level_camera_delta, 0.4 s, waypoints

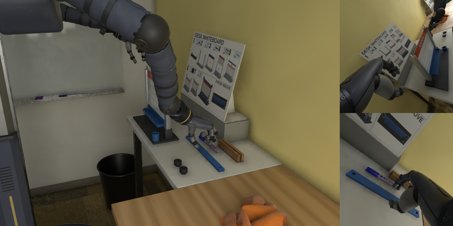R 121 529 1058, 16 98 6, 92 -17 34, 34, tips 15 22 124, 24 71 125, 6 72 125, -10 40 66, -21 39 60. L -145 313 1509, 29 95 -15, -85 32 43, 37, tips 15 -21 125, 24 -73 126, 6 -72 126, -10 -40 66, -22 -39 60. Camera 571, 0 36 93, 100 0 0

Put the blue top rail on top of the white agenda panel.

R500528501494500516501t500500500r500500500l500500500 L500500501t500500500i500500500m500500500r500500500l500501499
